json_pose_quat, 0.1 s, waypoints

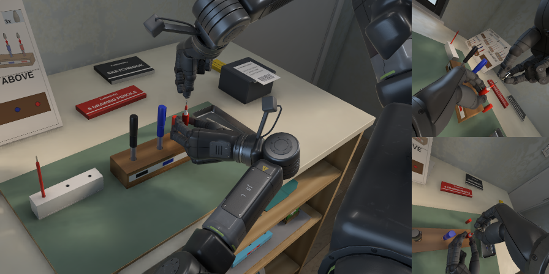R 488 -169 970, 1 0 -100, 71 -70 0, 3, tips 15 37 124, 24 54 125, 6 57 125, -10 43 56, -22 42 52. L 478 -165 893, 85 -49 -21, -50 -87 0, 10, tips 14 -34 125, 23 -58 125, 6 -59 125, -11 -43 56, -22 -42 51. Base. Camera 136 432 1376, 35 -72 -60, -85 -51 12
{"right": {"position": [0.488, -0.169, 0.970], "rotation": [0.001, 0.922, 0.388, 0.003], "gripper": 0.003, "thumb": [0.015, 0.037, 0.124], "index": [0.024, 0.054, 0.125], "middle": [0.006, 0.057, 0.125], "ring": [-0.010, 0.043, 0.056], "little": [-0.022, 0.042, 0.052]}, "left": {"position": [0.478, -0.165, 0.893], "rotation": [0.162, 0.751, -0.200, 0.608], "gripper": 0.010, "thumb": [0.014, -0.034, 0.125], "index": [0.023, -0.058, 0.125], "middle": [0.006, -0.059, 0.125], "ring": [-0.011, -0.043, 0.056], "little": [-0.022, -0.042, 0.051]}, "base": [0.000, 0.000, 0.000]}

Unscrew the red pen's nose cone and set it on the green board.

{"right": {"position": [0.503, -0.169, 0.973], "rotation": [0.003, 0.797, 0.604, 0.001], "gripper": 0.000, "thumb": [0.014, 0.042, 0.122], "index": [0.024, 0.053, 0.124], "middle": [0.006, 0.053, 0.123], "ring": [-0.010, 0.042, 0.057], "little": [-0.021, 0.040, 0.053]}, "left": {"rotation": [0.163, 0.750, -0.201, 0.608], "gripper": 0.015, "thumb": [0.014, -0.031, 0.125], "index": [0.024, -0.062, 0.125], "middle": [0.006, -0.063, 0.125], "ring": [-0.010, -0.043, 0.056], "little": [-0.021, -0.041, 0.052]}, "base": [0.000, 0.000, -0.001]}
